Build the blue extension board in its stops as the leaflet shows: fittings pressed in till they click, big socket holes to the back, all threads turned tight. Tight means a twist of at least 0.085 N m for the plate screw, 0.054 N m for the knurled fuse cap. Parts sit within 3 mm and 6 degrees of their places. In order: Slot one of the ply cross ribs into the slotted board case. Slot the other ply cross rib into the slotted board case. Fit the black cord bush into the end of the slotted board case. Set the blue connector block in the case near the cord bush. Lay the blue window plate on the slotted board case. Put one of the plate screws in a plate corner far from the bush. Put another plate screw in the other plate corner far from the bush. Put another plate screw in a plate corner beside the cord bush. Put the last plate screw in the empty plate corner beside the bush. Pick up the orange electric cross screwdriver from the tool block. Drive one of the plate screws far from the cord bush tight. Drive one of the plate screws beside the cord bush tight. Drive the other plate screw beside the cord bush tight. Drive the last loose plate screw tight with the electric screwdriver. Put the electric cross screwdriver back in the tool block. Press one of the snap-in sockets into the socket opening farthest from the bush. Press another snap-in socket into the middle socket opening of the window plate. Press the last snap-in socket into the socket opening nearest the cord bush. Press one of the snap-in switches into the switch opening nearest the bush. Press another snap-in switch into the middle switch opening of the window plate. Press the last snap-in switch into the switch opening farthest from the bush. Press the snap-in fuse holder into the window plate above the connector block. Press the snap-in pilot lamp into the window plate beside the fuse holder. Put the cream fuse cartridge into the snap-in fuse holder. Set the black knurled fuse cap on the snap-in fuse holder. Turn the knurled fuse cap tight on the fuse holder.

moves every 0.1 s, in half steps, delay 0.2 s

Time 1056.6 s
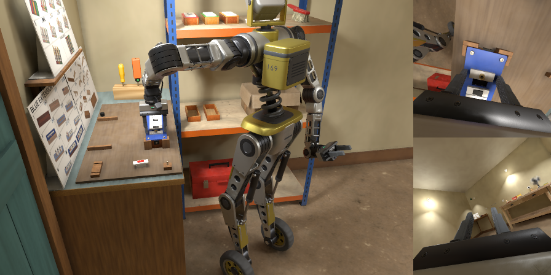C528 R652677556543451424422522441040e627636621 L444648548501600499401500484065e467559490

L483494407500494500500
L480508395500492500507
L479512393500492500500
L481512393500492500500
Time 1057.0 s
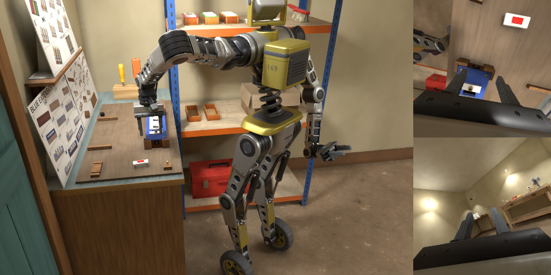C528 R652677556543451424422522441040e627636621 L441645532501600499402500480065e475549486

L481512393500492500500e531490487
L484514405500494500500
L487518433499496502500
L492518460
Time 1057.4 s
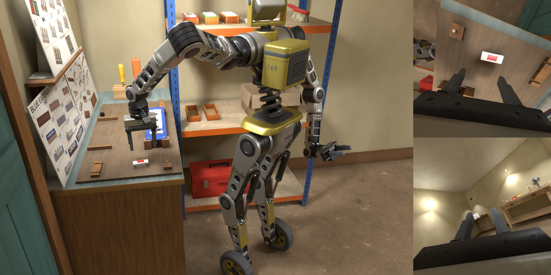C528 R652677556543451424422522441040e627636621 L437647509501600500403501474072e483543483

L497510484
L501504496500500500500
hold
hold
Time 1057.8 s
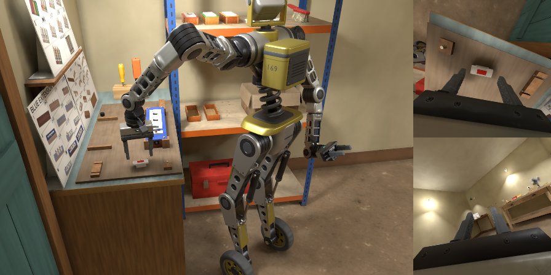C528 R652677556543451424422522441040e627636621 L436650501500600500404500473072e484544482

L500514500
L500528500
L500530500
L500522500
